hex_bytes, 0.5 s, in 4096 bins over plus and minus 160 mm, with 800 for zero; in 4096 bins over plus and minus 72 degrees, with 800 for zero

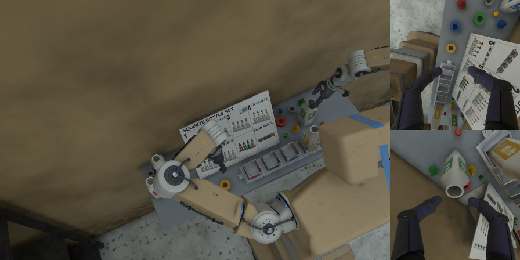R 355 1301 760, -32 94 13, -37 0 -93, 48, tips 0 -32 146, 0 32 147. L -74 1227 452, 1 100 0, -64 0 77, 45, tips 0 31 146, 0 -31 146. Base. Camera 2286, -11 89 44, 99 13 0

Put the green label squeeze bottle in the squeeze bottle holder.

86A7ED9428008008009F1800800800800800800800800800800800800A3E800800800800800800800800800
